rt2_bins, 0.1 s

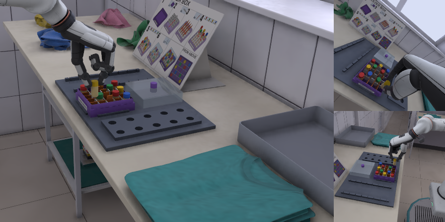R 525 25 981, 4 1 -100, 100 1 4, 5, tips 20 48 177, 22 86 178, 9 63 98, -14 59 86, -30 57 78. Base. Camera 138 -1096 1460, 44 79 -43, 88 -47 5

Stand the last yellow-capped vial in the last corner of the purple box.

0 127 128 126 129 126 128 255 128 128 128 128 128 128 128 128 128 128 128 128 128 128 128 128 128 128
